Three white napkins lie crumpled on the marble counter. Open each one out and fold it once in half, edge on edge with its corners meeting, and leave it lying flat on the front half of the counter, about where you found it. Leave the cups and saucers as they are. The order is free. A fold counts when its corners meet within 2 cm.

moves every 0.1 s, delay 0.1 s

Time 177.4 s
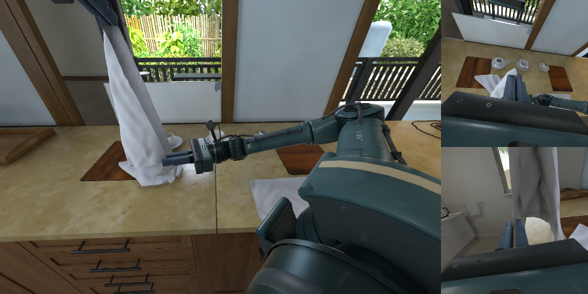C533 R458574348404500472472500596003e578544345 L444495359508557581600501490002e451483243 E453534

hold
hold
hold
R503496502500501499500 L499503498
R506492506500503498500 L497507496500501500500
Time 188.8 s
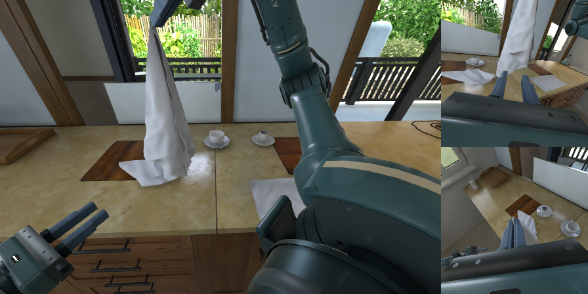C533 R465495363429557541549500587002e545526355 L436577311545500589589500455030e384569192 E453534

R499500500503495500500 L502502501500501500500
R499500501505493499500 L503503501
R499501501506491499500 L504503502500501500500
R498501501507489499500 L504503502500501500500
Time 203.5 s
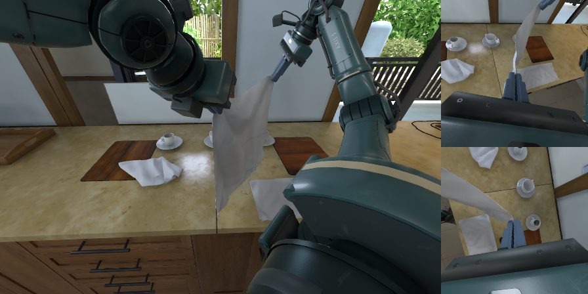C533 R543533408463588530496466594002e579539344 L496533339528563572593500463002e431489243 E453534

hold
hold
hold
hold
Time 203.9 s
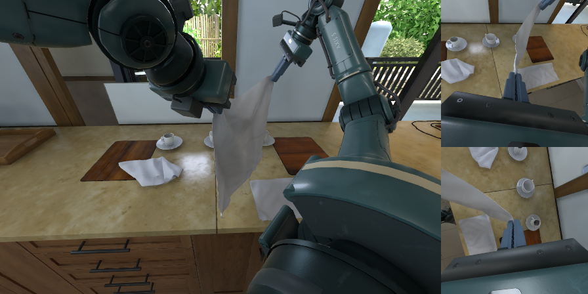C533 R543533408463588530496466594002e579539344 L496533339528563572593500463002e431489243 E453534

hold
hold
hold
hold
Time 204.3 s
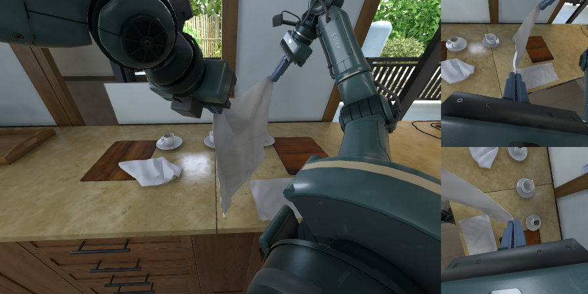C533 R543533408463588530496466594002e579539344 L496533339528563572593500463002e431489243 E453534

hold
hold
hold
hold
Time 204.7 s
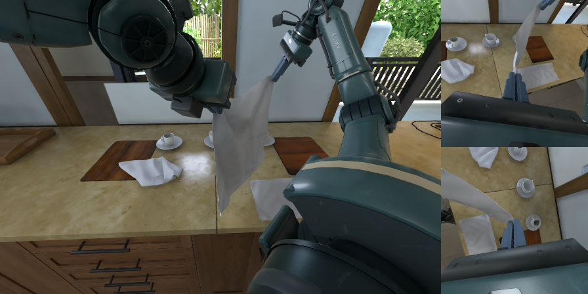C533 R543533408463588530496466594002e579539344 L496533339528563572593500463002e431489243 E453534

hold
hold
hold
hold
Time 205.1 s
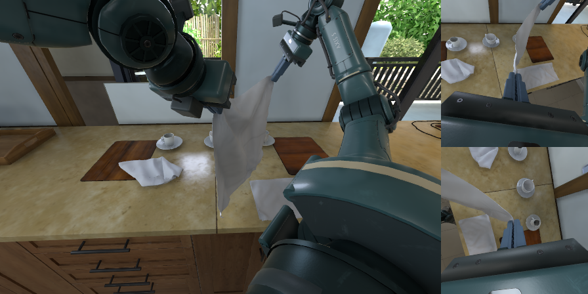C533 R543533408463588530496466594002e579539344 L496533339528563572593500463002e431489243 E453534

hold
hold
hold
hold
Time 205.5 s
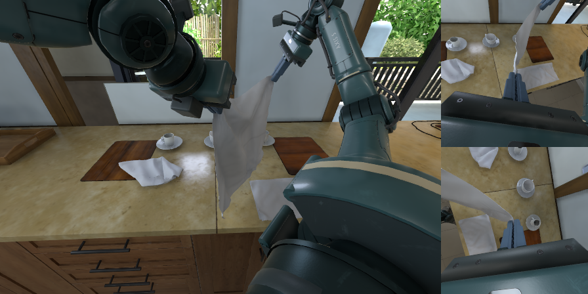C533 R543533408463588530496466594002e579539344 L496533339528563572593500463002e431489243 E453534

hold
hold
hold
hold
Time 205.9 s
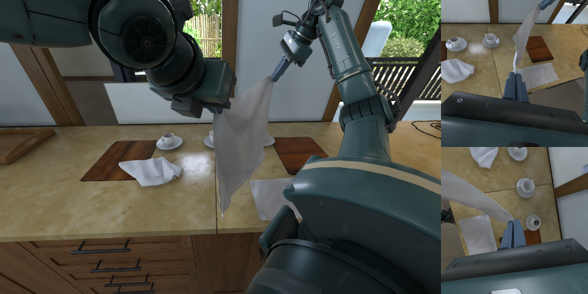C533 R543533408463588530496466594002e579539344 L496533339528563572593500463002e431489243 E453534

hold
R500505501500500501500 L499505500499500500500
R499512502 L498512500498500501500
R498521503501500502500 L497521501497500502500
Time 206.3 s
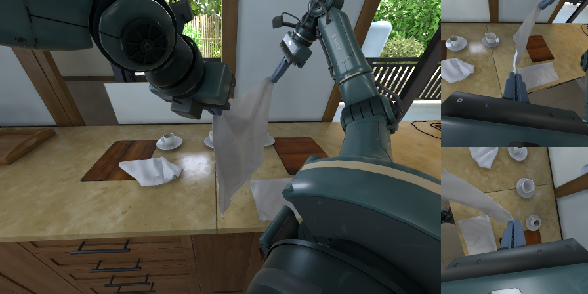C533 R543534409463588530496466594002e580540343 L496534339528564572593500463002e431489243 E453534

R495528505502500502500 L494528503496500502500e500507507
R490531509502498502500 L488531507495498501500e499509509
R483531513501497502500 L481531511495496501500e498512510
R475527518501496502500 L474527517496495502500e497513511
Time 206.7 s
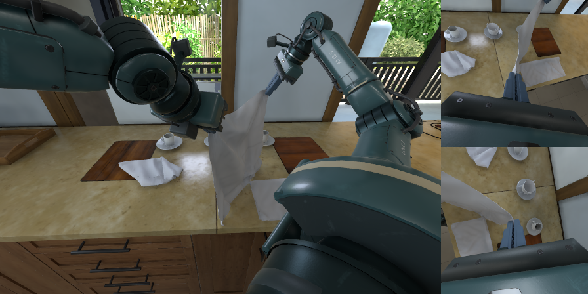C533 R539546412460586531495464593002e586541338 L492546341525569568594500465002e431492246 E453534

R469522522501495502500 L469523522497493502500e496515511
R466519523501494502500 L466519524497492501500e496515511
R465518524501494502500 L466518524497492500500e496516511
R466520523501495501500 L466519524498492501500
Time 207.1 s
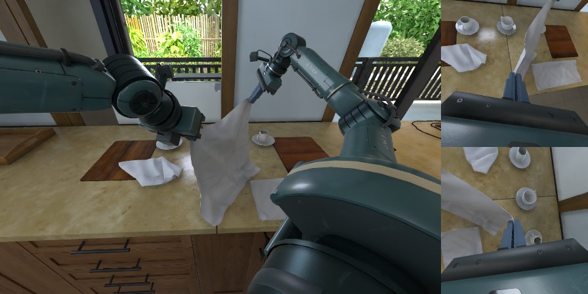C533 R524557422454584528487463592002e577542345 L476557351516573566597500477002e428501252 E453534

R468521522501497501500 L467521523499493501500
R470522521 L470522521500494500500
R471524520501500501500 L471524520500495500500e497520510
R472525519 L472525520501496500500e496523510
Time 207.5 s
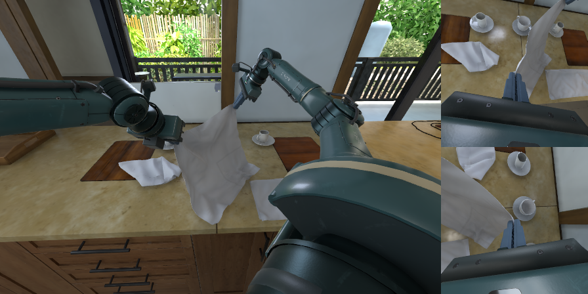C533 R511566431453584527485462591002e568544350 L464566360510574566599500485002e427508256 E453534

R473525519501501501500 L473524520501497500500e491530509
R472526519501501501500 L472525519501497500500
R473525518501501501500 L472525519501496500500
R476522517501501501500 L476523517
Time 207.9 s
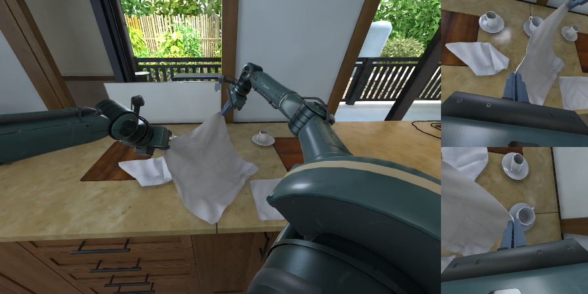C533 R498579440452583529486461591002e552548356 L450578369507574567600500490002e424523261 E453534

R480518514501501501500 L480519514500498500500
R485513510 L484513510500498500500
R490508506501501500500 L490508506501498500500
R496503503 L496504503
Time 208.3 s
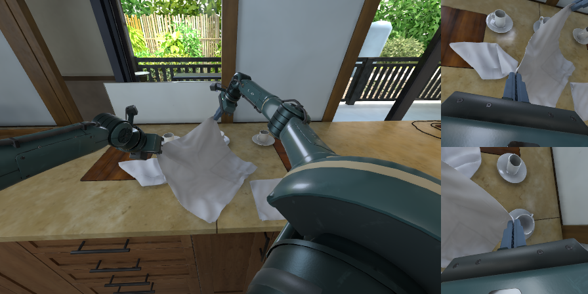C533 R491585444451582530487460591002e543549357 L443584373505574568600500492002e424531263 E453534

R500501501
hold
hold
hold
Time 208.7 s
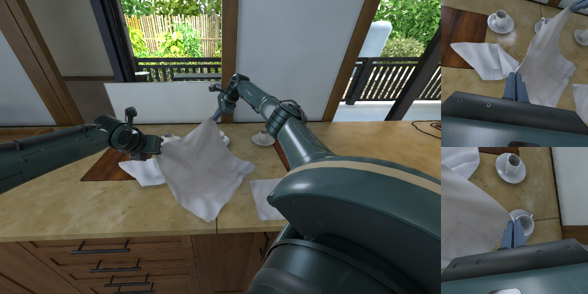C533 R490585445452582530488459591002e541549357 L442585374505573568600500493002e424532264 E453534

hold
hold
hold
hold
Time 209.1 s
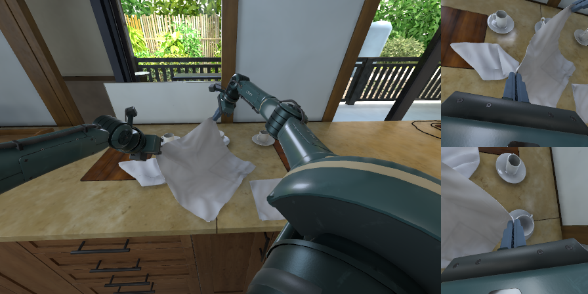C533 R491585445452582530488459591002e541549357 L443585374505573568600500493002e424532264 E453534

hold
R504502497 L504502497499500500500
R510504494499499499500 L509504494
R518506489498499498500 L516506490499501501500e497498498
R524510485497498497500 L522509486498503500500e497497498
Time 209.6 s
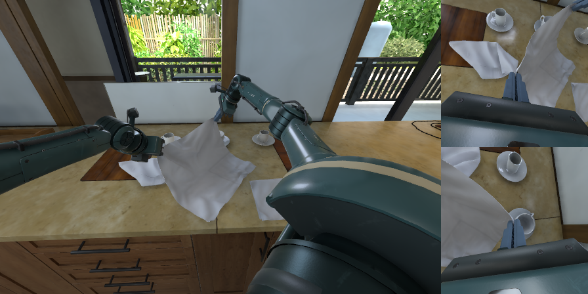C533 R493586443452583529487460591002e547550356 L445586372505574567600500493002e424531263 E453534

R530514481497498496500 L528514482497504500500
R533517478497498495500 L531517480497505501500
R534520477497499495500 L533520478496506500500e499504500
R532522478496500495500e533495487 L531521478496506500500e498508501
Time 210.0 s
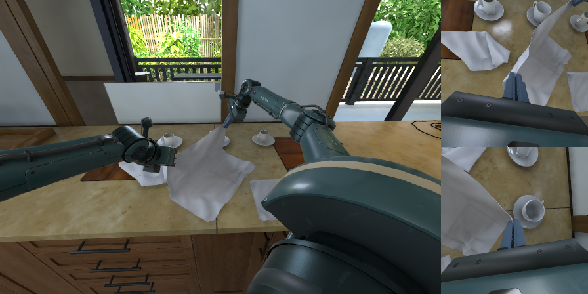C533 R507593434457587525482465592002e563552352 L458593364509576564599501486002e423530263 E453534

R529523479496500496500 L528524479497506500500e501506502
R526524481497500496500 L526524481497506501500e502510503
R524526482498501497500 L525525482497505501500e500517502
R522526484498501498500 L523526484498504500500e500520502
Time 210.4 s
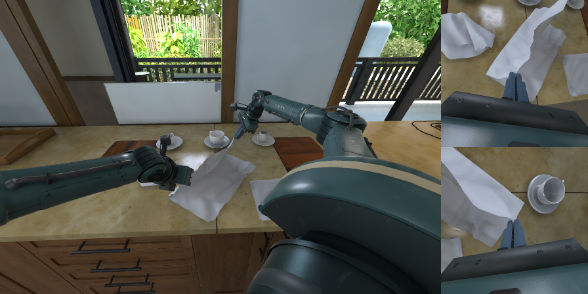C533 R518602427463590522480470593002e572550348 L469602357513579560598500478002e424533264 E453534

R522525485498501498500 L521526484498504500500e500522502
R521525485499501497500 L520525485498504500500e500525502
R519523486499501498500e507496495 L518522487499503500500e501524501
R516519488499501499500 L516519488499503501500e504518502
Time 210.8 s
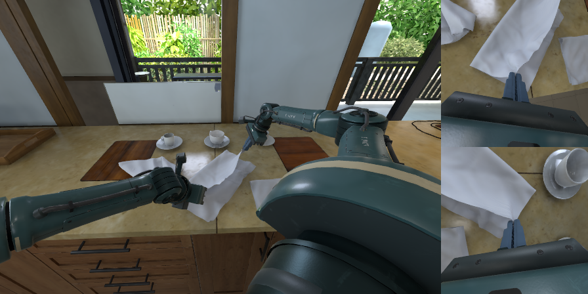C533 R529615419467592520481472594002e581547343 L479615349517581556596500472002e424545265 E453534

R512514492499501499500 L512514492e502513500
R507508495 L507508495499501500500e500510499
R503504497 L503504497
R501501499
